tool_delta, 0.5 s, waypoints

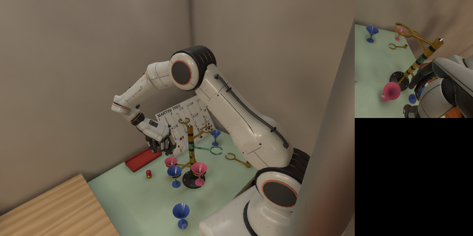R -133 571 730, -4 100 1, 99 4 -12, 42, tips 22 35 176, 33 98 178, 9 98 178, -14 57 93, -30 55 84. Base. Camera 790, -4 48 88, 100 9 0

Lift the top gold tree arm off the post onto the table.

R486587390500501568501t500500500i500500500m500500500r500500500l500500500 B500500500
